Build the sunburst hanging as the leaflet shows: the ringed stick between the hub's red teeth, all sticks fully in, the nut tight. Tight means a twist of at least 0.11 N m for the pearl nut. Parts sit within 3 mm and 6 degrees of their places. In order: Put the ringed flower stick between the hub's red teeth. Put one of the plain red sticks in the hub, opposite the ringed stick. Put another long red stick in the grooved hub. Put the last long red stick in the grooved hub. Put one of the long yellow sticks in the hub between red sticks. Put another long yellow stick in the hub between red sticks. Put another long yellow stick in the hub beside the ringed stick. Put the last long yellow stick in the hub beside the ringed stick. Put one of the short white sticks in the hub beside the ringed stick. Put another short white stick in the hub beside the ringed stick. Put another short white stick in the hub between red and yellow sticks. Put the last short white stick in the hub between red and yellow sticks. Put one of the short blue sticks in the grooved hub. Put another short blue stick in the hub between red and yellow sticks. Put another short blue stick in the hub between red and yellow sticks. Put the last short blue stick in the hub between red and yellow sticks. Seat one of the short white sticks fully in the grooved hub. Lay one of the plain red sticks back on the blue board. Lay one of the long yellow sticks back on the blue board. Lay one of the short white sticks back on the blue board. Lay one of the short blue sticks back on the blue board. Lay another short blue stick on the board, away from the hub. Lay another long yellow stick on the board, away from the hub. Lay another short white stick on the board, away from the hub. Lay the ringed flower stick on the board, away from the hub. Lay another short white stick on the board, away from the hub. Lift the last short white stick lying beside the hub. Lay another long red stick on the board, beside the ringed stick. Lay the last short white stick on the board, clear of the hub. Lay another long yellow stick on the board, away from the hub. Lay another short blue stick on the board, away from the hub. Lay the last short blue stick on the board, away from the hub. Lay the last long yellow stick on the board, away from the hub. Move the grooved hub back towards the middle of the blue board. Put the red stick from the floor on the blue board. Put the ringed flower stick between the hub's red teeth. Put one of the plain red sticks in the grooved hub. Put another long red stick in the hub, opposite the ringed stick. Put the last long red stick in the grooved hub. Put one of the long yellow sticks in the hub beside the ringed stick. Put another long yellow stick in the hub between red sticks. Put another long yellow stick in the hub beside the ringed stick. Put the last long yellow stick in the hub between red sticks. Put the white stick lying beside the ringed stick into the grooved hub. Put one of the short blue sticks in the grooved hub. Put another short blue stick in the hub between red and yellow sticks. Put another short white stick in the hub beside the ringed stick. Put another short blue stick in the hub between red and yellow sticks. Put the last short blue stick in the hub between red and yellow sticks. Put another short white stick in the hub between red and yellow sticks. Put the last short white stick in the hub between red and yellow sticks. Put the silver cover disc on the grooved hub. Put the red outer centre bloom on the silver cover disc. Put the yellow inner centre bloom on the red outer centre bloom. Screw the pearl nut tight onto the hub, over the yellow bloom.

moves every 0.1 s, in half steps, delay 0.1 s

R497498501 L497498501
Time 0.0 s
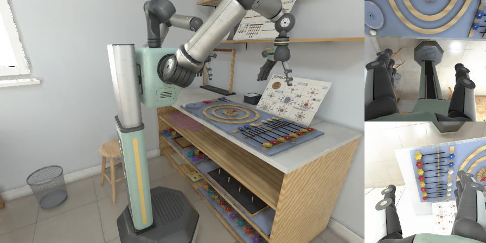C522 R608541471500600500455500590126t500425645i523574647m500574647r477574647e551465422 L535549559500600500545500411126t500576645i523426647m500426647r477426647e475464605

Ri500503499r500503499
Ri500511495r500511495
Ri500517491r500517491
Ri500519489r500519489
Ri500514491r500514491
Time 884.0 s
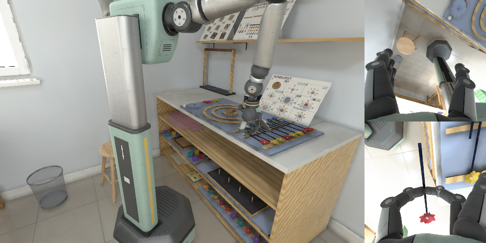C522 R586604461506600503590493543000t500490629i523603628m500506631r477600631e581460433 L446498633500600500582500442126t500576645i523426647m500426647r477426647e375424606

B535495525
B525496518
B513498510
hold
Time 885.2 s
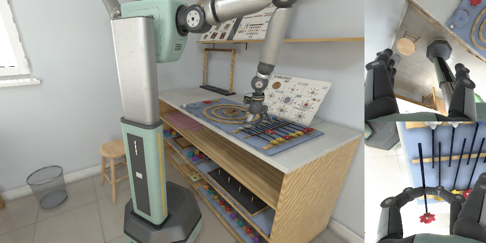C522 R595604477506600503587493548000t500490629i523603628m500506631r477600631e593460449 L445498640500600500585500447126t500576645i523426647m500426647r477426647e377424610

R497506499
R499518503
R499532503501500497500
R499542503
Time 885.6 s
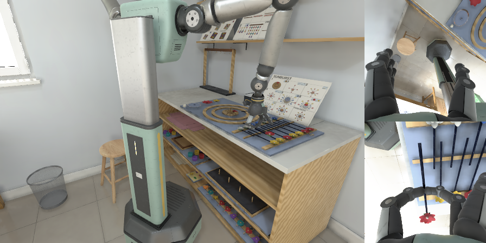C522 R595608478506600504587493548000t500490629i523603628m500506631r477600631e594465448 L445498640500600500585500447126t500576645i523426647m500426647r477426647e377424610

R498548501
R496546500502500499500
R497538499
R499530498
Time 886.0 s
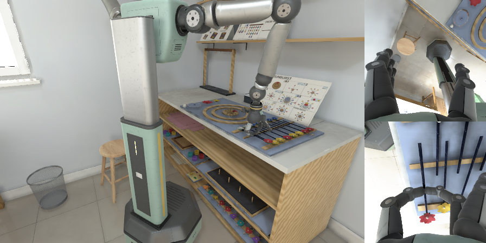C522 R595618478507600505587492548000t500490629i523603628m500506631r477600631e595475448 L445498640500600501585500447126t500576645i523426647m500426647r477426647e377424610

R497520499
R497512499
R499506498
R497504499 L497500499
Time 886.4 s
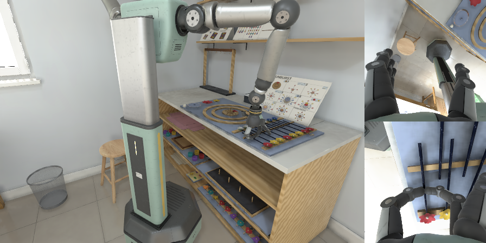C522 R596622478507600504587492548000t500490629i523603628m500506631r477600631e595478448 L445498640500600500585500447126t500576645i523426647m500426647r477426647e377424610

hold
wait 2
R498500501t500502499i500501499m500497498r500501499
R498502501t500499500i500501500m500499500r500501500
R499502498m500501500
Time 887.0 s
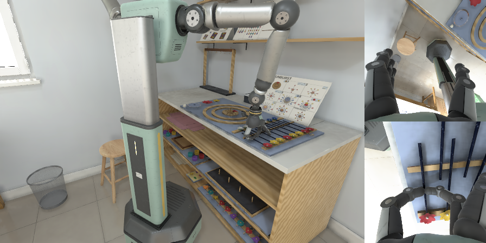C522 R595622478507600504587492548000t500490629i523604628m500506631r477601631e594479448 L445498640500600500585500447126t500576645i523426647m500426647r477426647e377424610

Rr500499501
Rt500498500m500502500
R497500499m500502500
R497496499t500494500i500500501m500506500r500501499
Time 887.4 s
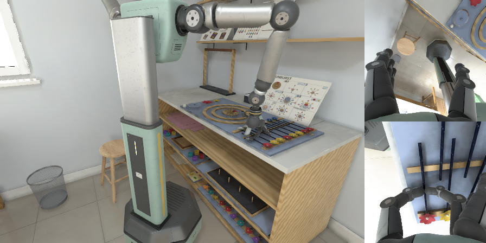C522 R595623478507600504587492548002t500488629i523604628m500508630r477599632e594479448 L445498640500600500585500447126t500576645i523426647m500426647r477426647e377424610

R497490499t500493500m500509500r500502498
R499480498t500495500r500503497
R500470500t500498500r500504496
R507464505m500502500
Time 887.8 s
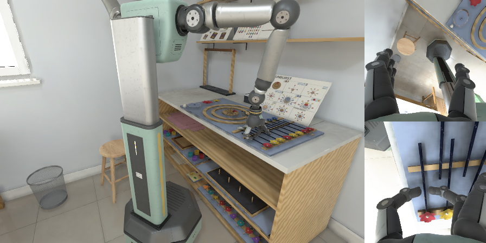C522 R596619478507600504587492548015t500482629i523602630m500516630r477599632e595475448 L445498640500600500585500447126t500576645i523426647m500426647r477426647e377424610

R516462510
R534468519
R551476530
R571486538501500497500
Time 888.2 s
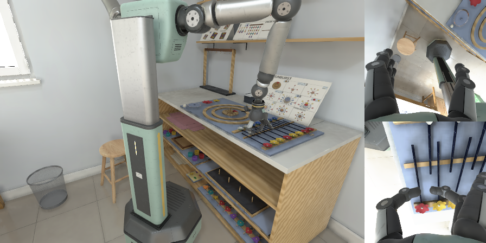C522 R601613481507600505587492548016t500483629i523601630m500516630r477599632e594471448 L445498640500600501585500447126t500576645i523426647m500426647r477426647e377424610

R583492546
R589496549
R592496550
R590494551
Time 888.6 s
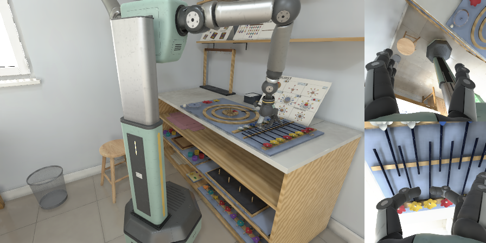C522 R620611492508600505587491548016t500483629i523601630m500516630r477599632e595479450 L445498640500600500585500447126t500576645i523426647m500426647r477426647e377424610

R590494551501500497500
R593492552
R593490552
R589490549499500498500
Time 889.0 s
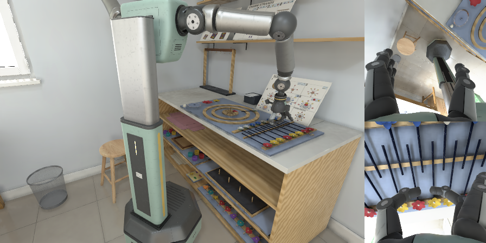C522 R643610505509599506587490548016t500483629i523601630m500516630r477599632e597493456 L445498640500600501585500447126t500576645i523426647m500426647r477426647e377424610

R586490547
R574488541
R557488534
R538490521500500496500
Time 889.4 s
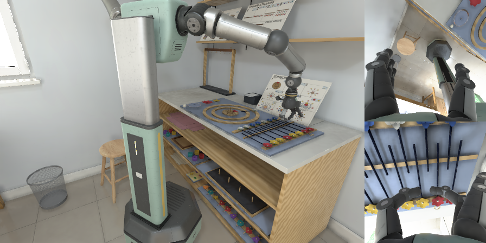C522 R659608513508599506587490548016t500483629i523601630m500516630r477599632e599505471 L446498640500600501585500447126t500576645i523426647m500426647r477426647e377424610

R522492513
R509494504
R502496499
hold
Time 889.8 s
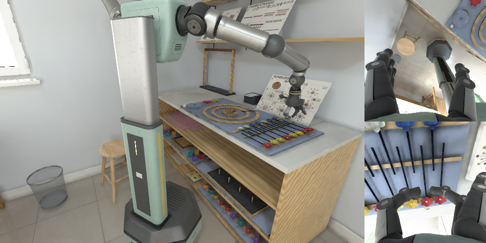C522 R664607516510599506587488548016t500483629i523601630m500516630r477599632e600506474 L445498640500600501585500447126t500576645i523426647m500426647r477426647e377424610

hold
Rt500500501
Rt500493507m500506506
Rt500476517m500524516
Rt500457518m500539517
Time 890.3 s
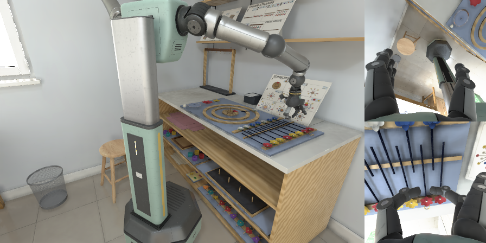C522 R664607516510599506587488548021t500480632i523601630m500519634r477599632e600506474 L445498640500600500585500447126t500576645i523426647m500426647r477426647e377424610

Rt500451510m500546510
Rt500463502
Rm500522498
Rt500488497m500511498
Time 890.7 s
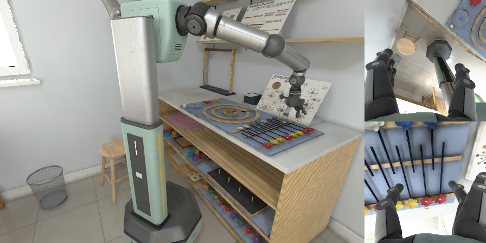C522 R664607516510599506587488548120t500430647i523601630m500568648r477599632e600506474 L445498640500600500585500447126t500576645i523426647m500426647r477426647e377424610

hold
hold
R498500501t500501500i500501499m500498500r500503497
R498502501t500505500m500494500
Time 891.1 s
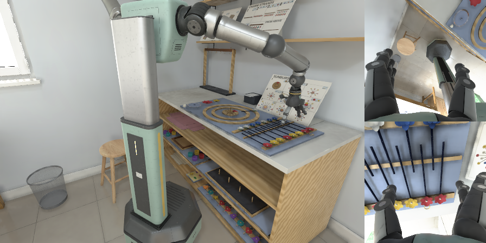C522 R664607516510599506587488548126t500425645i523601630m500573647r477599632e600506474 L445498640500600501585500447126t500576645i523426647m500426647r477426647e377424610

R498502501t500509500m500491500
Rt500510500m500490500
Rt500510500m500490500
Rt500508500m500489500r500504496
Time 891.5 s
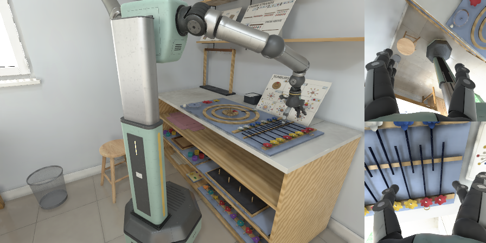C522 R664608516510599506587488548111t500435645i523601631m500563647r477598633e600506475 L445498640500600500585500447126t500576645i523426647m500426647r477426647e377424610

Rt500507500m500489500
Rt500506500m500489500
R497496499t500506499m500489500
Rt500507499m500489500
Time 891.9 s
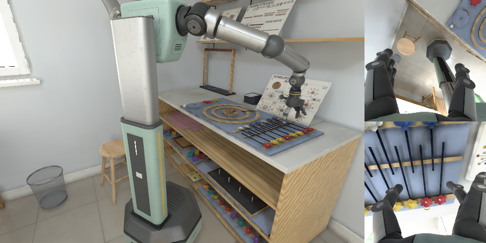C522 R664608516510599506587488548090t500443646i523601631m500550647r477598633e600506475 L445498640500600500585500447126t500576645i523426647m500426647r477426647e377424610

R497496499t500508499m500489500
Rt500508500m500488500
Rt500509500m500488500
Rt500509500m500488500
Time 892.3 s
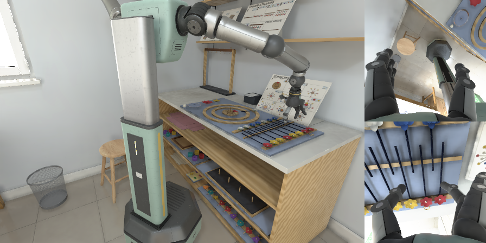C522 R664608516510599506587488548069t500450645i523601631m500537647r477598633e600506475 L445498640500600500585500447126t500576645i523426647m500426647r477426647e377424610

Rt500509500m500488500
Rt500509500m500488500
Rt500510500m500488500e496516506
Rt500511500m500494500e491528504
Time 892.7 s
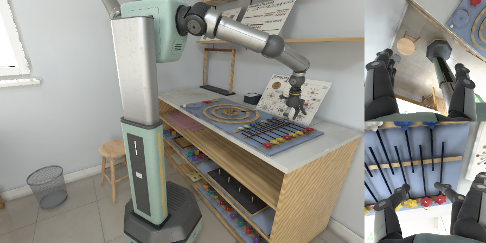C522 R664607516510599506587488548046t500460645i523601631m500523647r477598633e599507475 L445498640500600500585500447126t500576645i523426647m500426647r477426647e377424610

R496498497t500512500m500495500e491528504
Rt500512500e490530507
Rt500512500e488532508
Rt500504499m500497499e487534509
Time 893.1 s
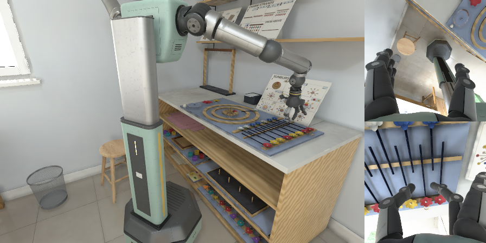C522 R664607516510599506587488548028t500472645i523601631m500517647r477598633e597514475 L445498640500600500585500447126t500576645i523426647m500426647r477426647e377424610

Rt500507497i500500499m500488495r500503497e487532511
R496498497t500502500i500502498m500500499r500505496e486532512
Rt500504501m500502501e485532514
Rt500502501e487530513
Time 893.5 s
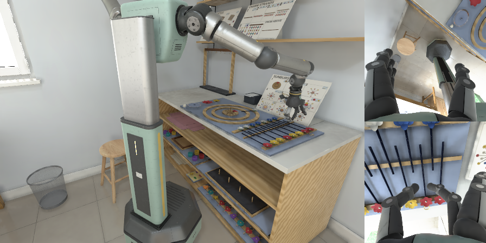C522 R664608516510599506587488548016t500478644i523599632m500512645r477599633e594519476 L445498640500600501585500447126t500576645i523426647m500426647r477426647e377424610

Rm500502501r500503497e480540519
R495500498498502501500t500507498i500501499m500489496r500500499e481536521
Rt500502500i500504496m500501500r500502498e483530520
Rr500502498e480532519
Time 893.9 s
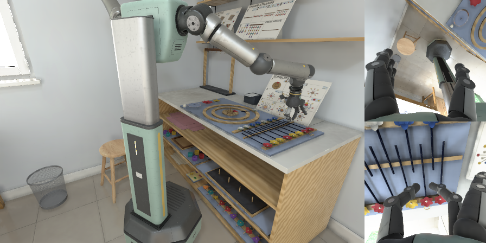C522 R664607516510599506587489548012t500482644i523599632m500511645r477599632e590527480 L445498640500600500585500447126t500576645i523426647m500426647r477426647e377424610

R497498499i500504496r500503498e479532520
Ri500503498r500504496e478532522
Re478530522
Ri500503497r500502498e476530523
